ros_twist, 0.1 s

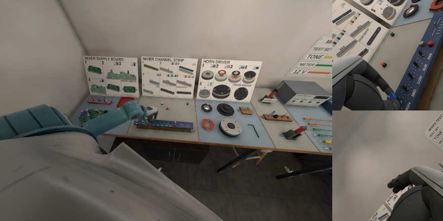R 438 -300 448, 0 100 10, 100 0 2, 96, tips 15 -12 123, 21 106 124, 4 106 125. L 380 339 73, 3 1 -100, -100 -3 -3, 2, tips 15 -35 124, 16 -60 125, 7 -45 63. Base. Head 35 50. Camera 97 44 640, 53 37 -77, 57 -82 0

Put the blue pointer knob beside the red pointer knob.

right_twist: {linear: {x: 0.000, y: 0.000, z: 0.000}, angular: {x: 0.00, y: 0.00, z: 0.00}}
right_gripper: {position: 0.096}
right_thumb: {thumb_x: 0.000, thumb_y: 0.000, thumb_z: 0.000}
right_index: {index_x: 0.000, index_y: 0.000, index_z: 0.000}
right_middle: {middle_x: 0.000, middle_y: 0.000, middle_z: 0.000}
left_twist: {linear: {x: 0.000, y: 0.000, z: 0.000}, angular: {x: 0.00, y: 0.00, z: 0.00}}
left_gripper: {position: 0.000}
left_thumb: {thumb_x: 0.000, thumb_y: 0.000, thumb_z: 0.000}
left_index: {index_x: 0.000, index_y: 0.000, index_z: 0.000}
left_middle: {middle_x: 0.000, middle_y: 0.000, middle_z: 0.000}
cmd_vel: {linear: {x: 0.000, y: 0.000}, angular: {z: 0.00}}
head: {pan: 0.00, tilt: 0.00}
